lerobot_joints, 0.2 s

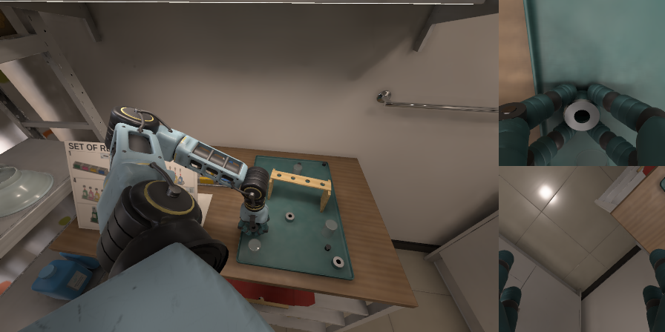R joints 124 31 -109 72 -63 98 128, 536 -189 354, 0 0 -100, 0 100 0, 112, tips 19 -66 131, 19 66 131, -19 66 131, -19 -66 131. L joints 49 90 -82 133 -114 66 4, 298 325 20, -1 0 -100, 72 -69 0, 8, tips 19 12 131, 19 -12 131, -19 -12 131, -19 12 131. Torso joints 721. Base. Head 55 43. Camera 101 69 606, 42 60 -68, 82 -58 0
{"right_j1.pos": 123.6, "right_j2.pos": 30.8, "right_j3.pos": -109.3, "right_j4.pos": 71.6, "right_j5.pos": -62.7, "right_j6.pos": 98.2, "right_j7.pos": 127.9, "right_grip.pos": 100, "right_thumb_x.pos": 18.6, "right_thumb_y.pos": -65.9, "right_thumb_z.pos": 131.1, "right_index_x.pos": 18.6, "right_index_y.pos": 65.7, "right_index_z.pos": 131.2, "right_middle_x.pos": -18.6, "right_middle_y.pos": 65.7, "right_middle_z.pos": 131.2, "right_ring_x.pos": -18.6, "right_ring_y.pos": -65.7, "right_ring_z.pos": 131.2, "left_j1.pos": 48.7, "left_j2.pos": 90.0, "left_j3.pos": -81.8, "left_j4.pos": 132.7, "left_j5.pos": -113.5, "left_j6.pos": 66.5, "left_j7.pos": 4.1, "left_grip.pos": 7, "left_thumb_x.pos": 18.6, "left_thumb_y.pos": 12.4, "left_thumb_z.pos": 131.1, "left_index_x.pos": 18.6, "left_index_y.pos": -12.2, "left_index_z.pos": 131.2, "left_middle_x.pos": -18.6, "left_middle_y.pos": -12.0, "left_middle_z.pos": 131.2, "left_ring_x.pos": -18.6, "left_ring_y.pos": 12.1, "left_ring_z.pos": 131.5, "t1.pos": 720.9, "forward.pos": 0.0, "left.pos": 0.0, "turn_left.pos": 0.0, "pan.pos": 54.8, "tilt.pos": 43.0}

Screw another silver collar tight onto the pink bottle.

{"right_j1.pos": 123.6, "right_j2.pos": 30.8, "right_j3.pos": -109.3, "right_j4.pos": 71.6, "right_j5.pos": -62.7, "right_j6.pos": 98.2, "right_j7.pos": 127.9, "right_grip.pos": 100, "right_thumb_x.pos": 18.6, "right_thumb_y.pos": -65.8, "right_thumb_z.pos": 131.2, "right_index_x.pos": 18.6, "right_index_y.pos": 65.7, "right_index_z.pos": 131.2, "right_middle_x.pos": -18.6, "right_middle_y.pos": 65.7, "right_middle_z.pos": 131.2, "right_ring_x.pos": -18.6, "right_ring_y.pos": -65.7, "right_ring_z.pos": 131.2, "left_j1.pos": 48.8, "left_j2.pos": 90.0, "left_j3.pos": -81.7, "left_j4.pos": 132.8, "left_j5.pos": -113.4, "left_j6.pos": 66.6, "left_j7.pos": 4.1, "left_grip.pos": 0, "left_thumb_x.pos": 18.6, "left_thumb_y.pos": 1.0, "left_thumb_z.pos": 126.4, "left_index_x.pos": 18.6, "left_index_y.pos": 2.4, "left_index_z.pos": 124.2, "left_middle_x.pos": -18.6, "left_middle_y.pos": 5.3, "left_middle_z.pos": 123.4, "left_ring_x.pos": -18.6, "left_ring_y.pos": -3.5, "left_ring_z.pos": 123.6, "t1.pos": 720.9, "forward.pos": 0.0, "left.pos": 0.1, "turn_left.pos": 0.0, "pan.pos": 54.9, "tilt.pos": 43.0}
